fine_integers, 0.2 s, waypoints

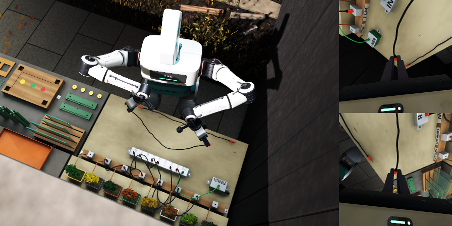R 317 -189 180, 3 -36 -93, 74 -62 26, 11. L 447 265 176, 21 47 -86, -77 -46 -44, 10. Base. Camera 990 117 1793, -39 -5 -92, -15 99 2
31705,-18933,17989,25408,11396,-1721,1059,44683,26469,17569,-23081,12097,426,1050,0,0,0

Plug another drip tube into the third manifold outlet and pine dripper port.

34450,-16379,19597,26186,10460,-327,28,47715,27426,19234,-24110,10534,-788,0,0,-1,-1
